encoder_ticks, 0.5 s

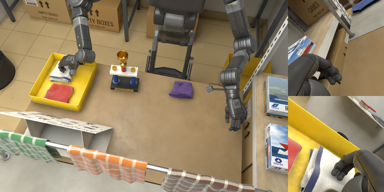R joints 39 57 -62 85 25 -99 126, 402 -527 32, -2 -19 -98, -13 -97 19, 33, tips 16 24 124, 22 73 124, 5 71 125, -10 41 64, -22 40 58. L joints 26 31 -20 92 2 -70 46, 576 354 112, 21 11 -97, -87 -42 -24, 31, tips 15 -24 124, 24 -69 126, 6 -70 125, -10 -41 66, -21 -39 60. Torso joints 391. Base. Camera 1178 70 1173, -53 -11 -84, -22 98 1
2489,2698,1347,3012,2338,917,3481,33,16,24,124,22,73,124,5,71,125,-10,41,64,-22,40,58,2349,2404,1817,3093,2073,1256,2575,31,15,-24,124,24,-69,126,6,-70,125,-10,-41,66,-21,-39,60,391,0,0,2048

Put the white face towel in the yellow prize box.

2497,2723,1371,3059,2370,893,3468,0,17,48,118,23,59,123,6,59,122,-10,40,60,-21,39,56,2349,2404,1817,3093,2073,1256,2575,31,15,-24,124,24,-70,126,6,-70,125,-10,-41,66,-21,-39,60,391,0,0,2048
